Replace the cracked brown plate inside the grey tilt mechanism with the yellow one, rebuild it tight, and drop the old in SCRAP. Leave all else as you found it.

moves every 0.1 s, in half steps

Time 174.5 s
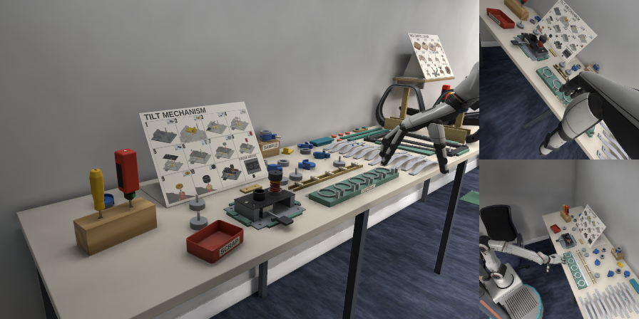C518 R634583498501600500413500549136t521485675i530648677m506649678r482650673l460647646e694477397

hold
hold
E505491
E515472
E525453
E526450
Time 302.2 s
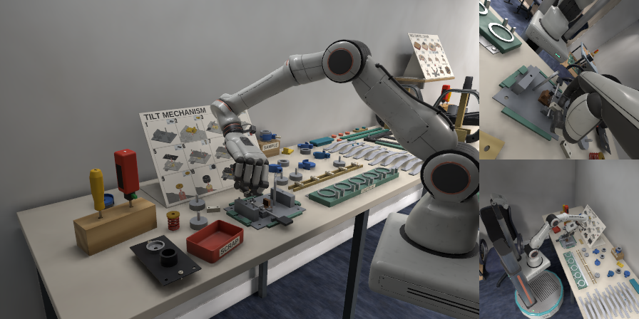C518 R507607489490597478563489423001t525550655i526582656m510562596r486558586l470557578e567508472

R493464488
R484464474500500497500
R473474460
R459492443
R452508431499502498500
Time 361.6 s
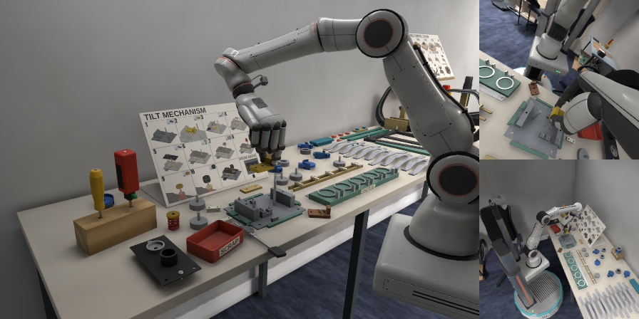C518 R522577489505600506562502421008t522546676i522586678m510564589r486561579l469559572e581492458

hold
hold
hold
hold
hold
hold
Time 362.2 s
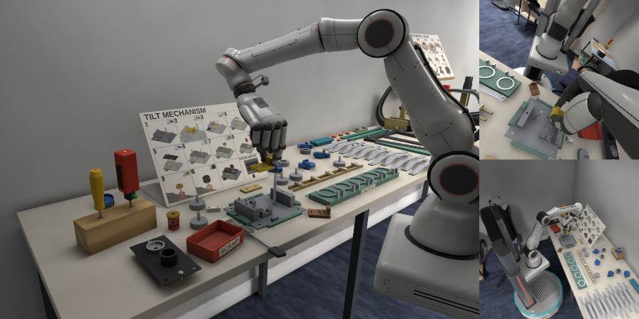C518 R522577490504600506562502421008t522546676i522586678m510564589r486561579l469559572e581492458

R502508499
R502522499
R500544497
R500560497498498501500
R499574496
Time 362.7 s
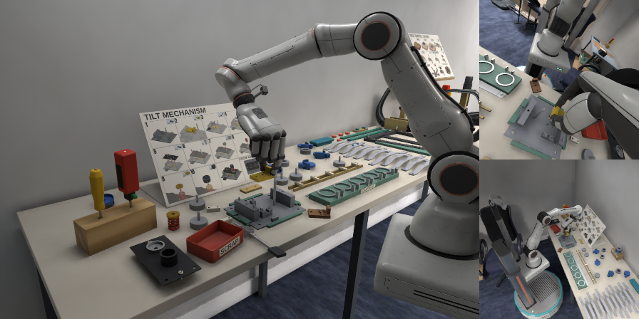C518 R522586489505600506562501422008t522546676i522586678m510564589r486561579l469559572e579494459

R499580496500498503500
R500572497
R502552499
R502532499500498503500
R502516499
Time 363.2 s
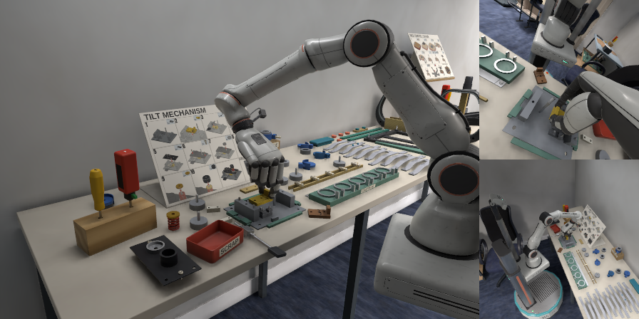C518 R521603489504600505563502422008t522546676i522586678m510564589r486561579l469559572e575498461

R502504499
hold
hold
hold
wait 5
R503502500
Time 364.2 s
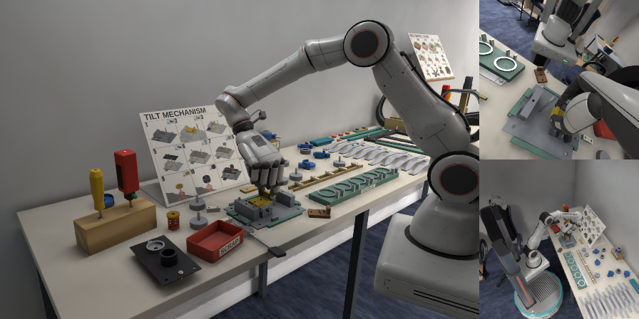C518 R521604489503600505563502423008t522546676i522586678m510564589r486561579l469559572e575498461

R501506502
R501512502
R501514502501500502500
R503516500
R503514500
